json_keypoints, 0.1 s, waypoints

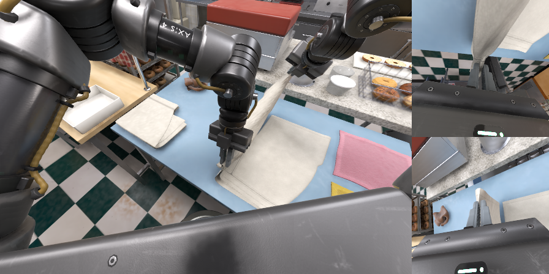R 569 -407 1102, 65 -23 -73, -62 -71 -33, 4. L 299 -100 984, -37 10 -92, -66 -73 18, 8. Base. Head -9 54. Camera 122 -11 1377, 58 -9 -81, -15 -99 0
{"right": {"points": [491.5, -379.5, 1189.2, 576.8, -398.9, 1106.1, 561.7, -416.0, 1098.2]}, "left": {"points": [343.8, -112.1, 1095.0, 290.1, -110.3, 986.7, 308.7, -89.5, 981.6]}, "base": [0.0, 0.0, 0.000], "head": [-0.149, 0.948]}

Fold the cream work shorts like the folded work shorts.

{"right": {"points": [492.6, -379.6, 1190.2, 576.3, -400.0, 1106.1, 563.9, -414.2, 1099.6]}, "left": {"points": [342.7, -110.8, 1095.1, 291.6, -107.7, 985.9, 307.4, -90.0, 981.7]}, "head": [-0.147, 0.948]}
